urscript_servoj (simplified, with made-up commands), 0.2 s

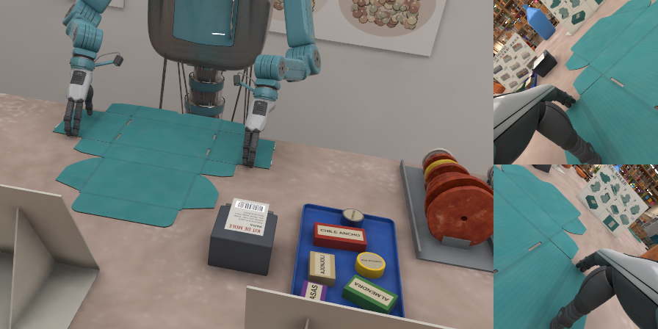R joints 34 28 -30 92 21 -72 29, 559 -234 18, -5 0 -100, 100 0 -5, 96, tips 15 -12 123, 21 106 124, 5 108 126. L joints 30 18 -19 92 13 -76 20, 558 228 18, -5 0 -100, -100 0 5, 96, tips 15 12 123, 21 -106 124, 5 -107 126. Torso joints 297. Base. Camera 1910 324 747, -87 -6 -50, -14 98 12
right: servoj([0.5992, 0.4807, -0.5295, 1.6107, 0.3591, -1.2578, 0.5093])
right: rq_move(0)
right: set_thumb([0.015, -0.012, 0.123])
right: set_index([0.021, 0.106, 0.124])
right: set_middle([0.005, 0.108, 0.126])
left: servoj([0.5286, 0.3189, -0.3399, 1.6107, 0.2317, -1.3197, 0.3508])
left: rq_move(0)
left: set_thumb([0.015, 0.012, 0.123])
left: set_index([0.021, -0.106, 0.124])
left: set_middle([0.005, -0.107, 0.126])
set_torso([0.297])
set_base([0.000, 0.000, 0.0000])

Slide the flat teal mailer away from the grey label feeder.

right: servoj([0.5322, 0.5149, -0.5187, 1.7137, 0.3563, -1.2968, 0.5405])
right: set_middle([0.004, 0.104, 0.126])
left: servoj([0.4591, 0.3415, -0.3306, 1.7156, 0.2307, -1.3653, 0.3713])
left: set_middle([0.004, -0.105, 0.126])
